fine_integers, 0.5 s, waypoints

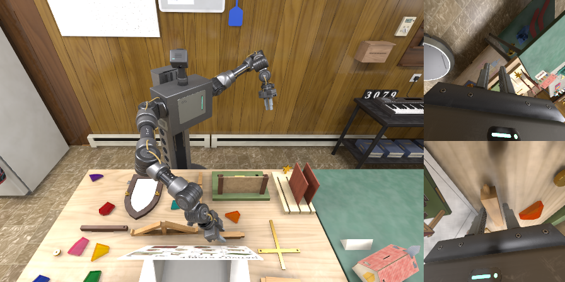R 728 -347 20, 34 37 -86, -74 67 0, 37. L 438 398 254, 40 -9 -91, 91 -10 41, 21. Base. Camera 993 -685 882, -56 56 -62, 70 72 1
72839,-34676,1979,-10671,24204,2915,3674,43771,39844,25367,20765,18449,3563,2104,0,0,0

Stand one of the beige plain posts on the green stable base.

72833,-34658,1967,-10589,24304,2747,0,43748,39906,25304,20746,18447,3547,2104,1,1,6
